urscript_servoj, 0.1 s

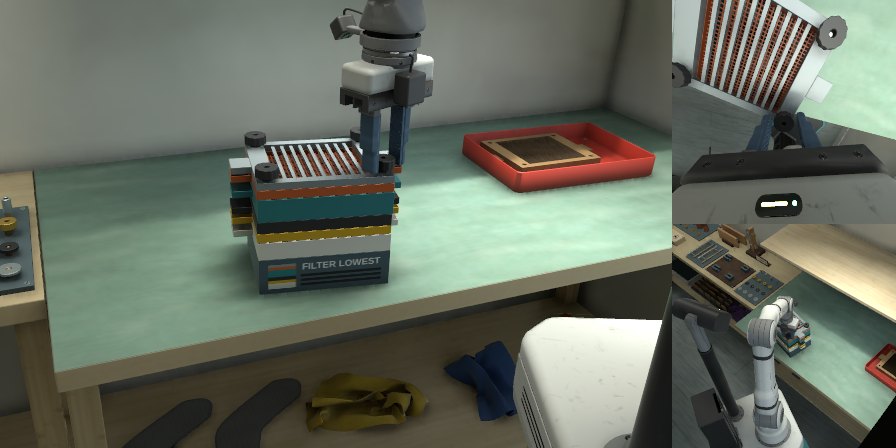R joints -56 13 114 0 54 -168, 304 369 974, -1 0 -100, 69 -72 0, 36. Torso joints 435. Camera -539 426 1302, 90 0 -45, 1 -100 3
servoj([-0.9844, 0.2203, 1.9858, 0.0073, 0.9448, -2.9246])
rq_move(171)
set_torso([0.435])

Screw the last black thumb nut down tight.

servoj([-0.9847, 0.2210, 1.9855, 0.0069, 0.9448, -2.9260])
rq_move(213)
